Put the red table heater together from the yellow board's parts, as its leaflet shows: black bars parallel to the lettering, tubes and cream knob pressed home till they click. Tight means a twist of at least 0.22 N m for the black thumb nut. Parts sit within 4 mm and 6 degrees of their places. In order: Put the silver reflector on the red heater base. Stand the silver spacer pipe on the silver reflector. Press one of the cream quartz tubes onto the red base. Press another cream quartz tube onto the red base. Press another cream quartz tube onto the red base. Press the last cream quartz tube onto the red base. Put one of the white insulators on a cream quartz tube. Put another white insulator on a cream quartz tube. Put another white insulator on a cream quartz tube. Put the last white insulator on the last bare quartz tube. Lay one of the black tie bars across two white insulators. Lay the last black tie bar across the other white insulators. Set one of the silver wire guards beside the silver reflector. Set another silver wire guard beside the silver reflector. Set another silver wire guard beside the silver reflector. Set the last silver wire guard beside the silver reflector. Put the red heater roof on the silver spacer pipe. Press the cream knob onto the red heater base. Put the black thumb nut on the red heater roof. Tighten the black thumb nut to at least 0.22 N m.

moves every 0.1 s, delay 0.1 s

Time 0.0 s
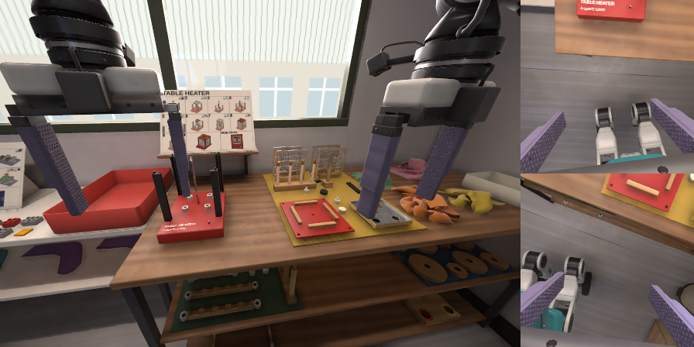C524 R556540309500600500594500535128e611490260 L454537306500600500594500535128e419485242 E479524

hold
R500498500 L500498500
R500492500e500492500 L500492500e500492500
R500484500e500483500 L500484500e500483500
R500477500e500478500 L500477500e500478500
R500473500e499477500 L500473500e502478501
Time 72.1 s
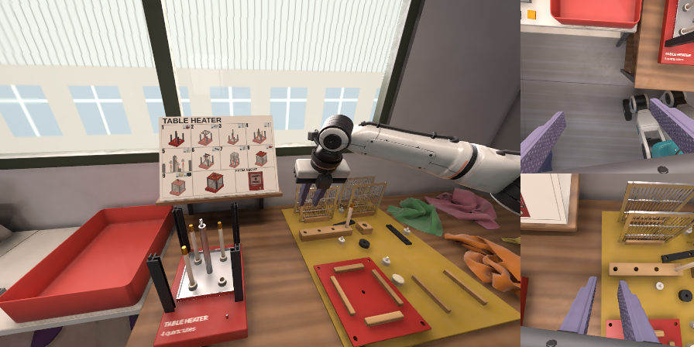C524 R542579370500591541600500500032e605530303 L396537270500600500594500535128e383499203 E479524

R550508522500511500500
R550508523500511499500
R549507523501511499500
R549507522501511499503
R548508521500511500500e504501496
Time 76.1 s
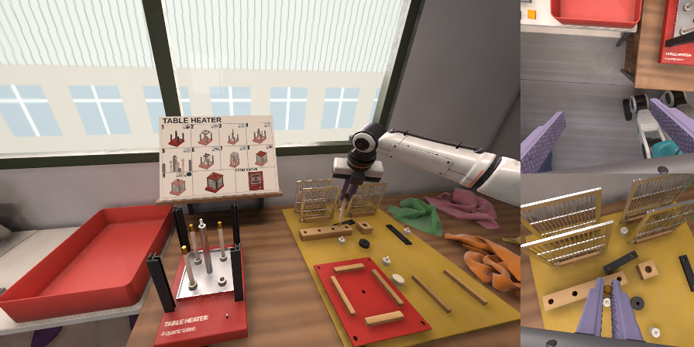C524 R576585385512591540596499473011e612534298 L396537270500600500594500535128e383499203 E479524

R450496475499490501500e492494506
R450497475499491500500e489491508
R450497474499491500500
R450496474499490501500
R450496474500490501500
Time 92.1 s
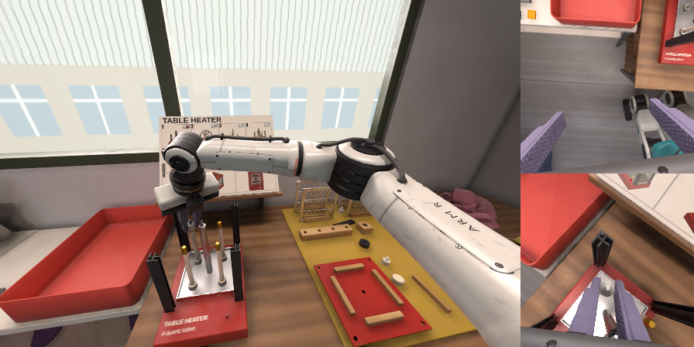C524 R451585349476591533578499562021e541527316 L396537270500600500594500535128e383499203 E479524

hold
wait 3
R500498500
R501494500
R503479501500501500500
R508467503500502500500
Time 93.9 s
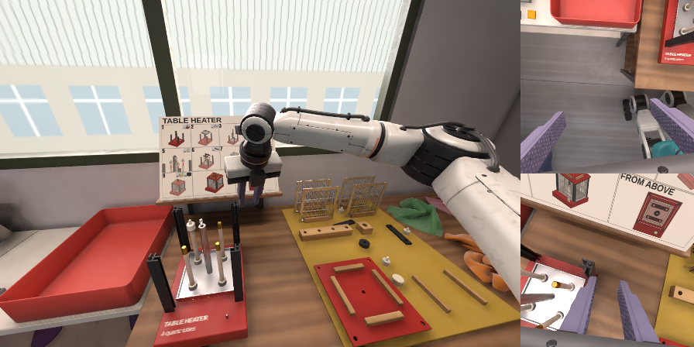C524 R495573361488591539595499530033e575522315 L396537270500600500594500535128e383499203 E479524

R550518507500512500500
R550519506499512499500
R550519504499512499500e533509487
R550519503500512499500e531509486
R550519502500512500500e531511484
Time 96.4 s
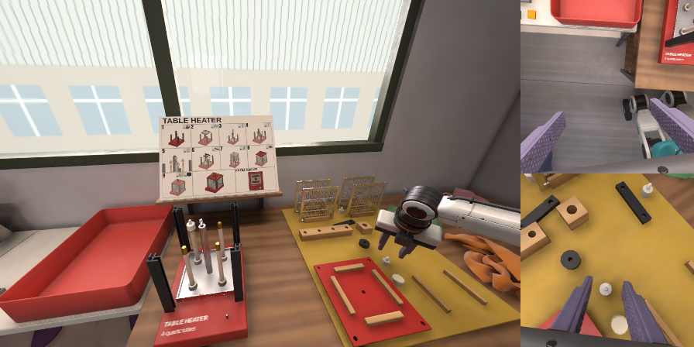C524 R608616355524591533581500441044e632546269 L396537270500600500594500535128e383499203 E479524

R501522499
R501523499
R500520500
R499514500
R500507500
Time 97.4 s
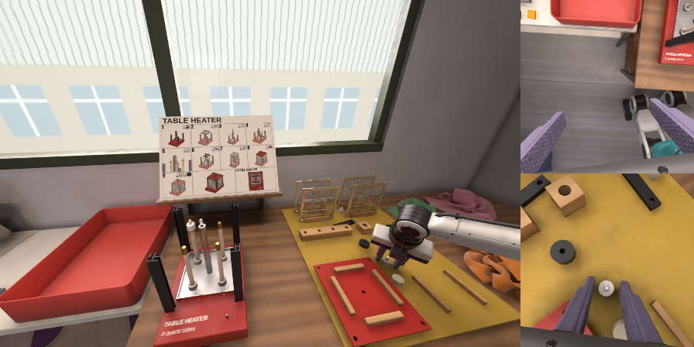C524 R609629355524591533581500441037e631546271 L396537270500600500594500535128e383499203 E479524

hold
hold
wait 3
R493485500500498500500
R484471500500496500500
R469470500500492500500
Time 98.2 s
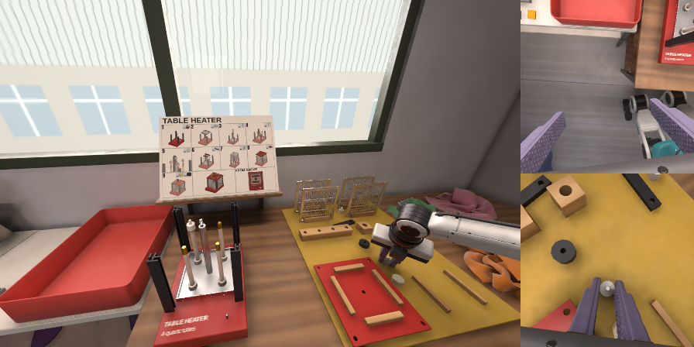C524 R607626355524591533582500442021e631546271 L396537270500600500594500535128e383499203 E479524

R455477500499488500500
R448480500499486499500
R447480500500485500500
R447480499500485501500
R447481499500486501500
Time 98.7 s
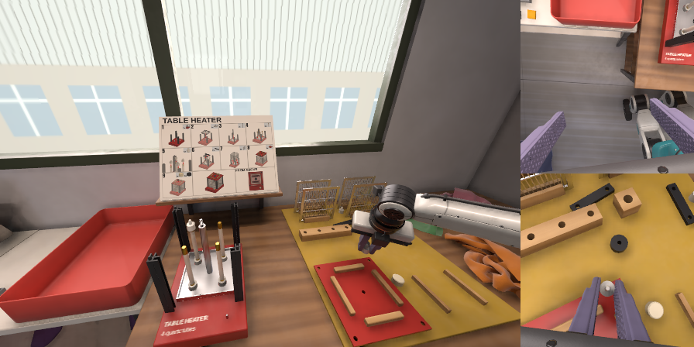C524 R584613355517591538592499461021e628545278 L396537270500600500594500535128e383499203 E479524

R448481499500486500500
R448481500500486500500e480491527
R447480500500486500500e478488528
R447480499500486500500e475488528
R448481499499486500500
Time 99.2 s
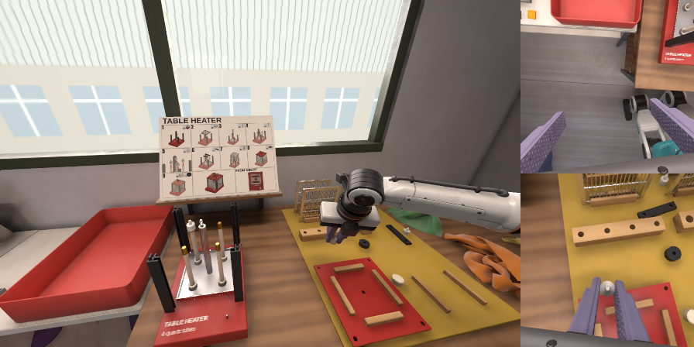C524 R555602354506591541599499487021e618541293 L396537270500600500594500535128e383499203 E479524

R448480499500486501500
R448480499500485501500
R448481499500485501500
R447481499500486500500e468486520
R447480498500486500500
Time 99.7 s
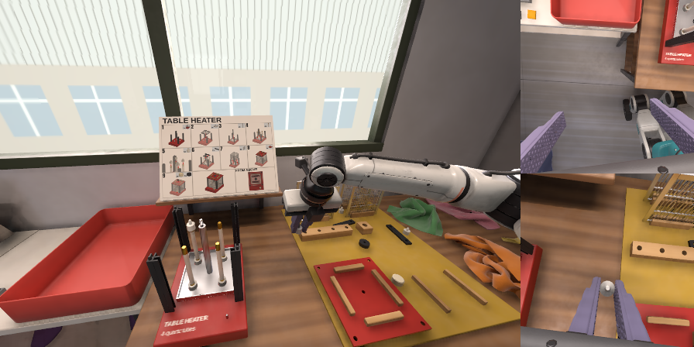C524 R527591354495592540599499514021e602536306 L396537270500600500594500535128e383499203 E479524

R448480498500486500500
R448480498500486501500
R448480499500485501500
R447480498500485501500e462488509
R447481498501486501500e460488507
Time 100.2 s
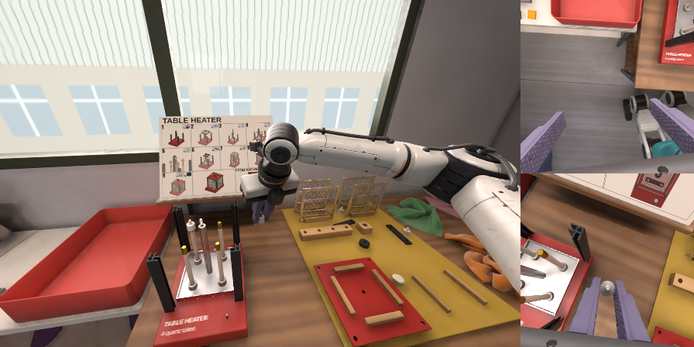C524 R498580353485592537592499540021e582529315 L396537270500600500594500535128e383499203 E479524

R448484498501486501500e460491505
R454492498500487501500
R463502499500490501500
R479511500501494501500
R493515500
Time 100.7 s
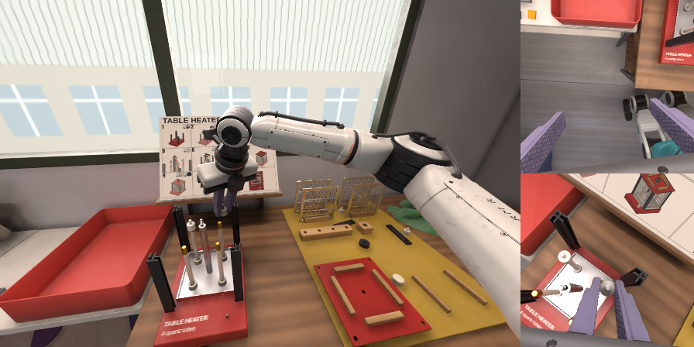C524 R472575352476592531579500561021e562526318 L396537270500600500594500535128e383499203 E479524

R500511500
hold
hold
R500500499
R500501499
R500503500
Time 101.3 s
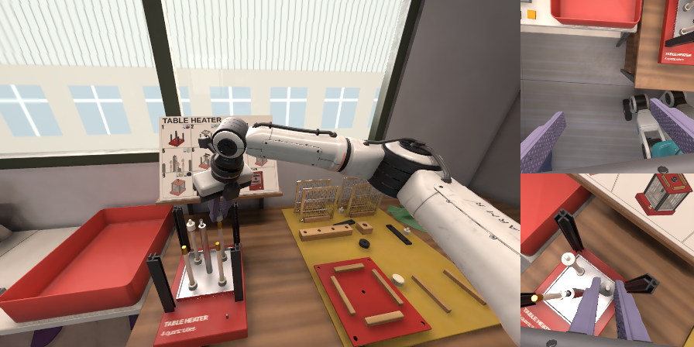C524 R470579352475591532578500562021e561528319 L396537270500600500594500535128e383499203 E479524

R500506500
R501507500
R501507500
R500507500
R500507500
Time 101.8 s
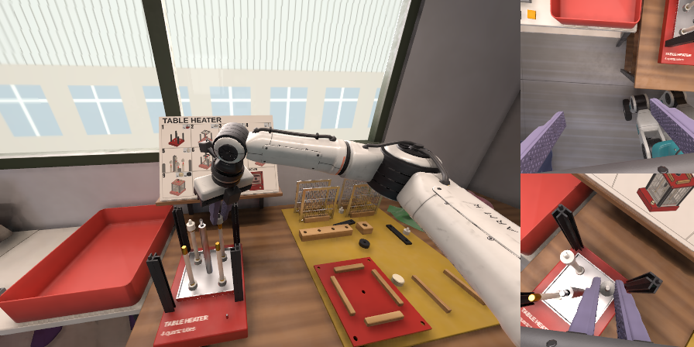C524 R470582352475591532578500562021e561530319 L396537270500600500594500535128e383499203 E479524

R500508500
R500507500
R500504500
hold
R500501500499500499500
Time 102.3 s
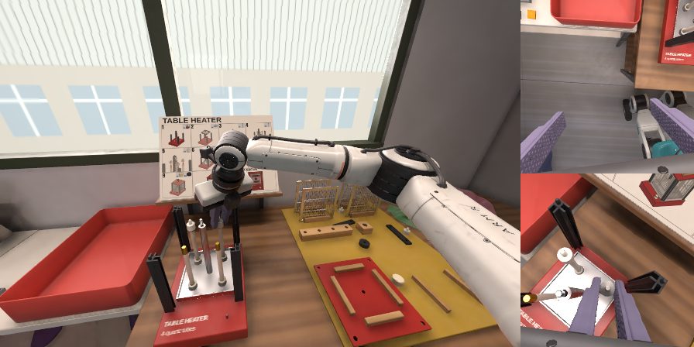C524 R470585352474591532578500562021e562531319 L396537270500600500594500535128e383499203 E479524

hold
hold
R500501500500500500512
hold
R500500500
hold
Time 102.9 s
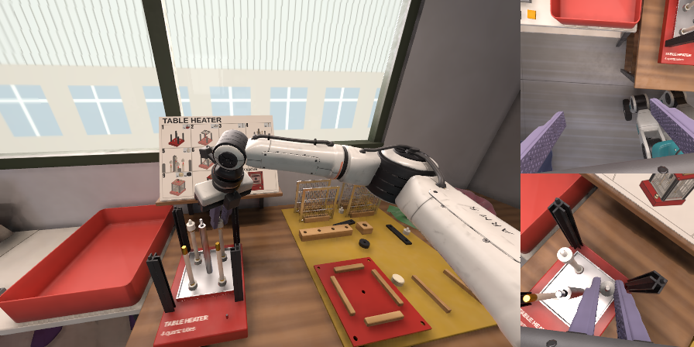C524 R470585352475592532578500562021e561531319 L396537270500600500594500535128e383499203 E479524

hold
hold
R500498500
R500495500
R500483500
R500470500e497484497
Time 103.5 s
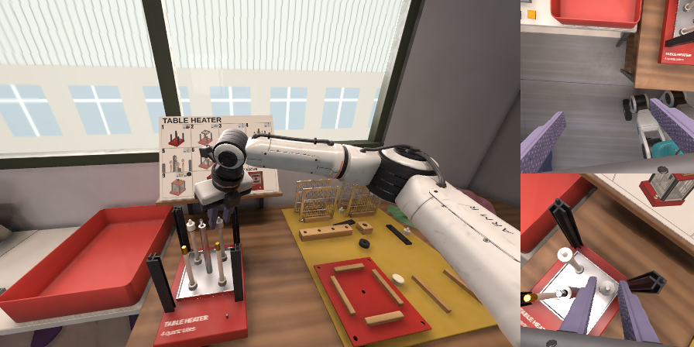C524 R471584352475592531578500562033e561531319 L396537270500600500594500535128e383499203 E479524

R500460500e496478495
R499457500
R499463500
R500474500
R500487500
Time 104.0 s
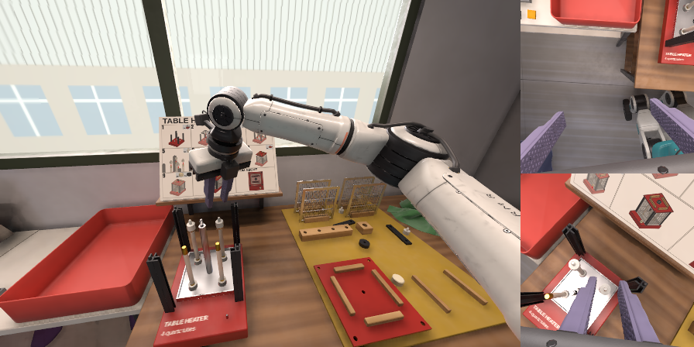C524 R470565352475592531578500562033e559521317 L396537270500600500594500535128e383499203 E479524

R500496500
hold
hold
E498501
E481509
E452522
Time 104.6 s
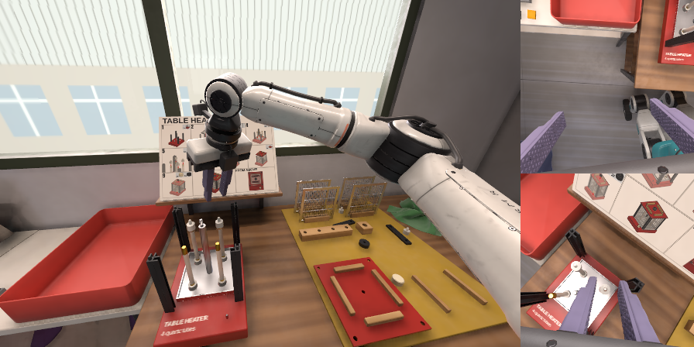C524 R470561352475592531578500563033e558520316 L396537270500600500594500535128e383499202 E479524

E422536
E405544
E410542
E436530
hold
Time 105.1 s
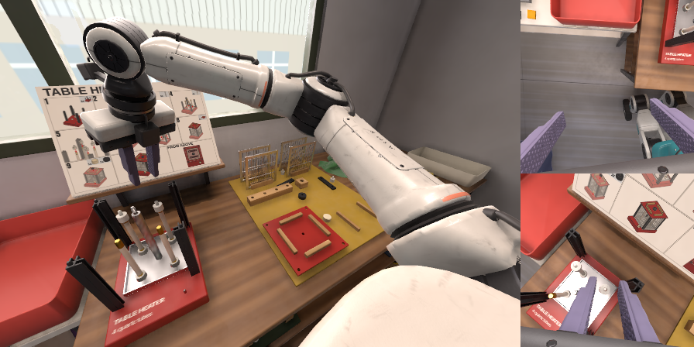C534 R426557333465592520550500587033e521516332 L387533230500600500574500567128e400495162 E458534

hold
hold
hold
hold
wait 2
B499500503
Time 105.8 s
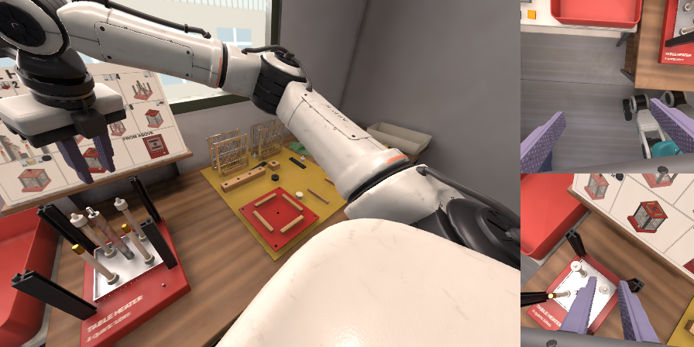C537 R414556324463592516539500592033e508515334 L388531217500600500566500575128e408494151 E451537

B499500508
B500500516
B501500524
L499500499 B500500532
B500500539
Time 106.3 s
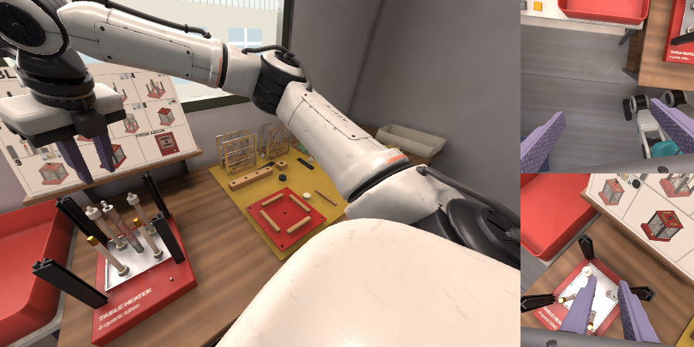C537 R414556324463592516539500592033e510515334 L388531217500600500566500575128e407494152 E451537

R500499499 B500500546
R499500499 B500500552
B500500558
B500500563
L500500499 B500500568
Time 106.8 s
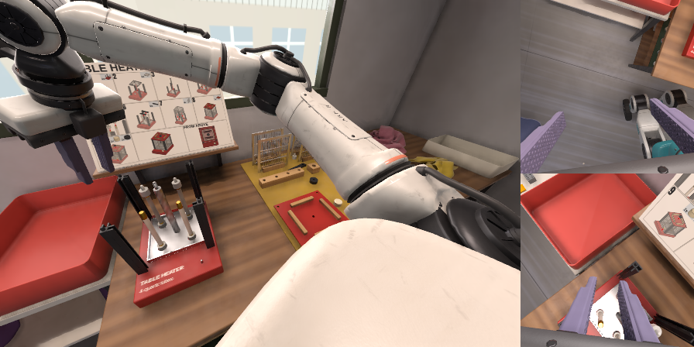C537 R414556324463592516539500592033e511515334 L388531217500600500566500575128e407494153 E451537

B500500573
B500500576
B500500579
R500499499 B500500581
B500500582
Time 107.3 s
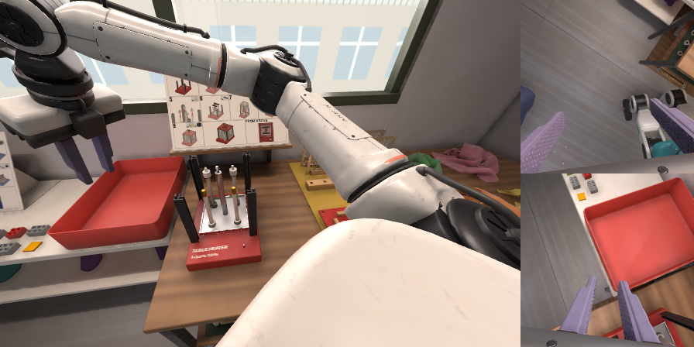C537 R414556324463592516539500592033e512515334 L388531216500600500566500575128e406494154 E451537

B500500582
R500500500 B500500582
B500500582
B500500580
B500500577
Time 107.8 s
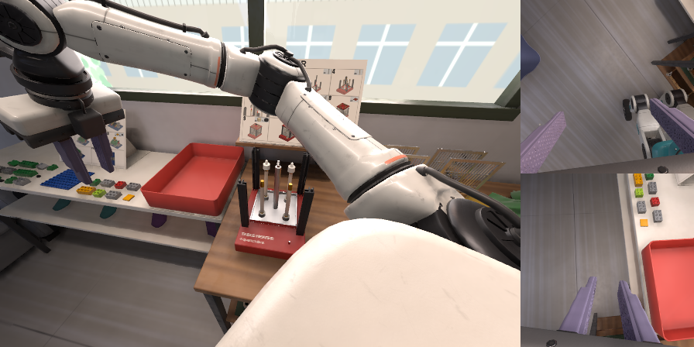C537 R414556323464592516539500592033e512515334 L388531216500600500566500575128e406494154 E451537

B500500574
B500500571
B500500567
B500500561
B500500555
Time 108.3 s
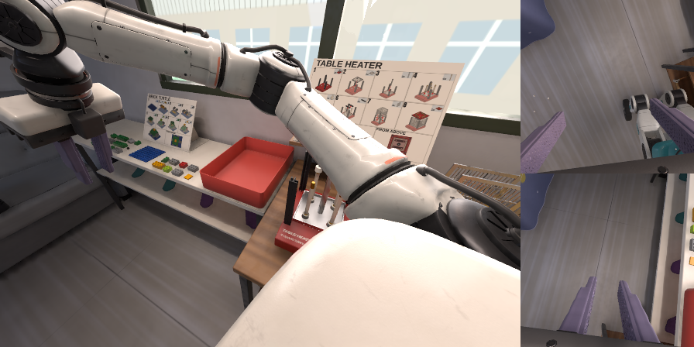C537 R414556323464592516539500592033e511515334 L388531216500600500566500575128e407494153 E451537

R501500501 B500500549
B500500543
B500500536
L500500501 B500500529
R500500501 B500500521
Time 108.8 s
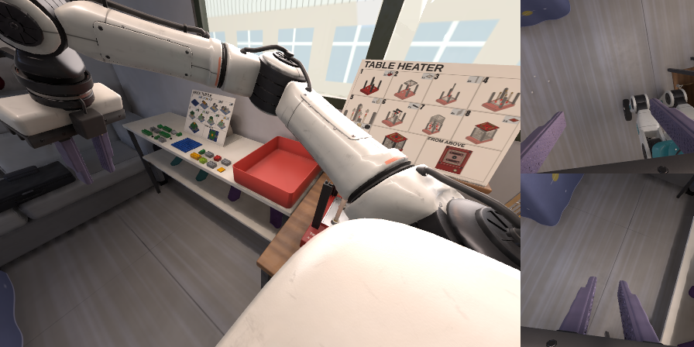C537 R414556324463592516539500592033e509515334 L388531216500600500566500575128e407494152 E451537

B500500513
R501500501 L501500501 B499500506
B494500502
B483500500
B470500500
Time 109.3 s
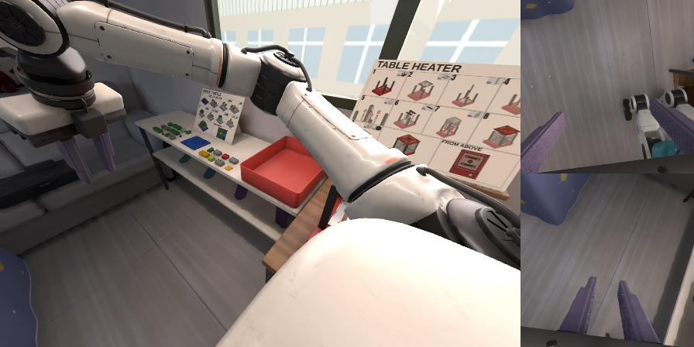C537 R415556324463592516539500592033e508515334 L388532217500600500566500575128e408494151 E451537

B458500500
L501499499 B448500500
B441500500
B438500501
B438500501
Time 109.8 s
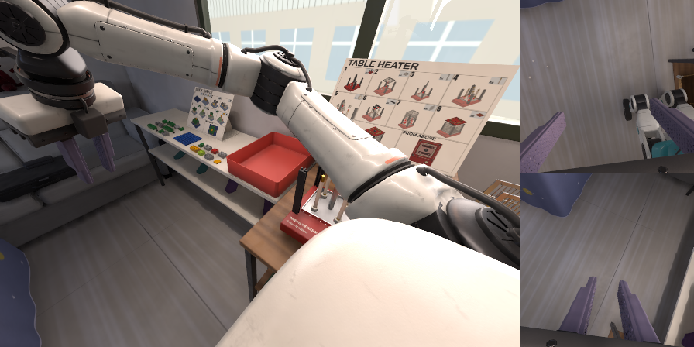C537 R414556324463592516539500592033e506515336 L388531217500600500566500575128e405494153 E451537

B440500501
B445500500
B453500500
B464500500
B476500500
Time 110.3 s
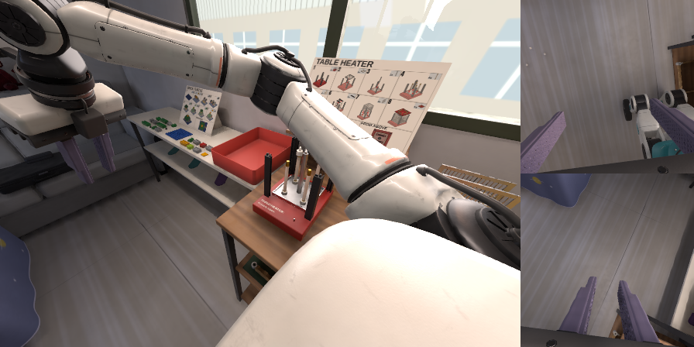C537 R414556324463592516539500592033e506515336 L388531217500600500566500575128e406494153 E451537

B488500500
B497500496
B501500485
B501500471
R501500501 L501500501 B500500458
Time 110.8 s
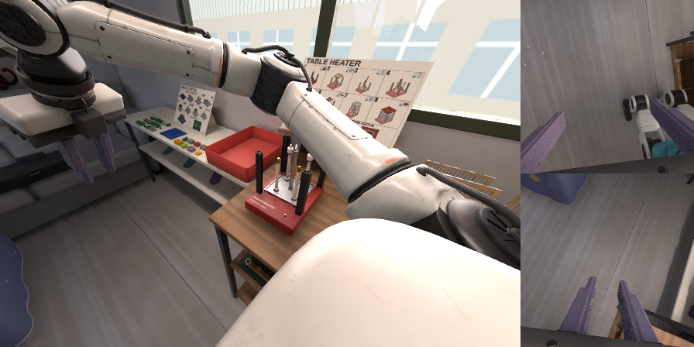C537 R414556324463592516539500592033e507515334 L388532217500600500566500575128e409494150 E451537

R502500501 B499500447
B499500438
L500500501 B500500431
B500500427
R500500501 L500500501 B500500426
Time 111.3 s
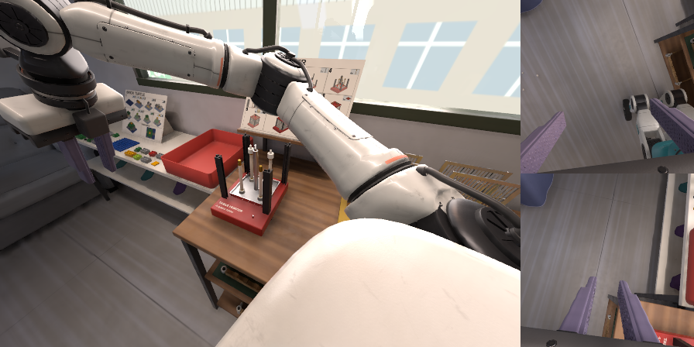C537 R415556324463592516539500592033e505515334 L388532217500600500566500575128e410494148 E451537

R501500500500501500500 B500500428
B500500432
B500500438
B500500447
R499499500 L500500499 B500500458
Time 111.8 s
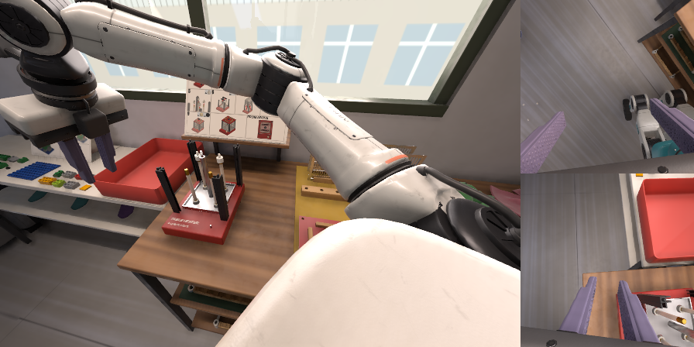C537 R415556324463592516540500592033e506515334 L388531217500600500566500575128e409494149 E451537

B500500471
R499500499 B500500485
R499500498500499500500 L500500498
hold
hold
